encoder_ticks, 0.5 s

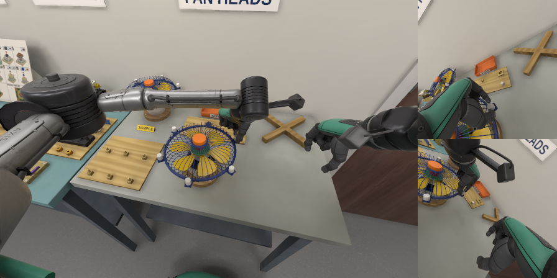R joints 64 71 -60 131 64 -66 35, 427 -174 172, -1 0 -100, 91 42 -1, 32, tips 15 14 124, 15 79 125, 6 44 74, -10 40 66, -21 39 60. L joints 85 25 -88 104 46 -96 96, 497 27 137, -1 2 -100, -94 -34 0, 10, tips 15 -29 124, 16 -62 125, 7 -45 63, -10 -42 56, -22 -42 51. Torso joints 305. Base. Head 13 42. Camera 110 19 512, 68 17 -72, 22 -97 -1
2771,2859,1370,3543,2773,1294,2450,32,15,14,124,15,79,125,6,44,74,-10,40,66,-21,39,60,3018,2334,1045,3232,2569,953,3144,10,15,-29,124,16,-62,125,7,-45,63,-10,-42,56,-22,-42,51,305,0,0,2048,2196,2527

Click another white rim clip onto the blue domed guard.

2771,2860,1370,3543,2773,1294,2450,33,15,14,124,15,80,125,6,43,73,-10,40,66,-21,39,60,3027,2334,1057,3234,2580,941,3137,14,15,-25,124,15,-67,125,6,-44,74,-10,-41,63,-22,-39,58,305,0,0,2048,2195,2526
